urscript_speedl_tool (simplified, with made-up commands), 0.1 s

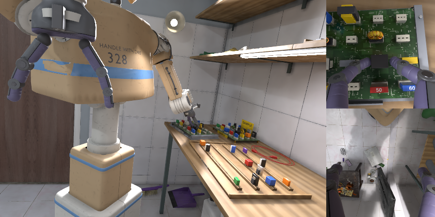R -160 65 336, 0 100 0, 98 0 18, 126, tips 0 -74 146, 0 74 147. L 252 353 1288, 47 86 20, 40 0 -92, 30, tips 0 23 145, 0 -23 146. Base. Camera 1204, 2 19 98, 99 -11 0

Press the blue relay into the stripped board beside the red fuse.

right: speedl(in_tool([0.000, 0.000, 0.000, 0.00, 0.00, 0.00]), a=5)
right: rq_move(0)
right: set_thumb([0.000, 0.000, 0.000])
right: set_index([0.000, 0.000, 0.000])
left: speedl(in_tool([0.007, 0.003, -0.015, 0.00, 0.00, 0.00]), a=5)
left: rq_move(195)
left: set_thumb([0.000, 0.000, 0.000])
left: set_index([0.000, 0.000, 0.000])
set_base([0.000, 0.000, 0.00])
